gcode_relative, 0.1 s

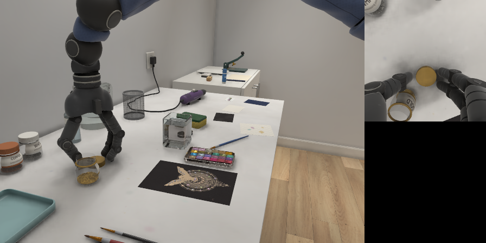R 452 -971 25, 1 0 -100, -89 45 0, 51, tips 0 -38 176, 15 36 178, -15 36 178. Camera 949 -542 338, -88 -34 -33, -37 93 2

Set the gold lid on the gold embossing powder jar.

G91 G1 X-0.4 Y0.2 Z-1.7 A0.0 B0.0 C0.0 S51.8
